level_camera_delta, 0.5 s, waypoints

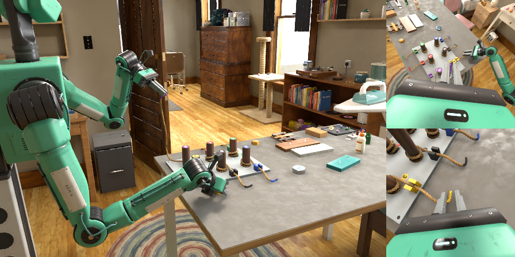R 89 601 1083, 44 67 59, 80 0 -60, 22. L -134 264 1321, 74 62 -27, -35 1 -94, 6. Base. Camera 1420, -1 31 95, 100 3 0

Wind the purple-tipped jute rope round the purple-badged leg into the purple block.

R497476496500500500500 L588528433500500500494 B500500500
